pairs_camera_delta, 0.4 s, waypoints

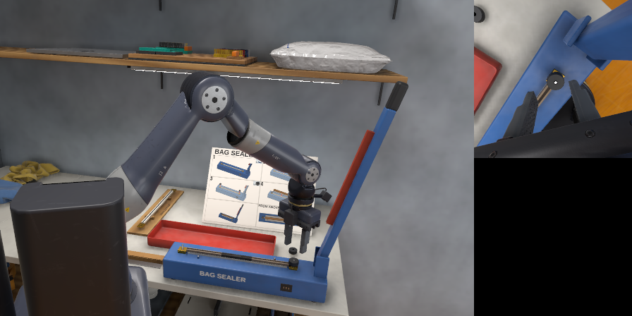R 165 243 1001, -5 95 32, 66 27 -70, 44. Base. Camera 685, 5 -95 -32

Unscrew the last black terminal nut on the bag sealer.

position x=+0 y=+3 z=-1 rotation rx=-0.1 ry=+1.4 rz=+0.5 | base forward=+0 left=+0 turn_left=+0.0
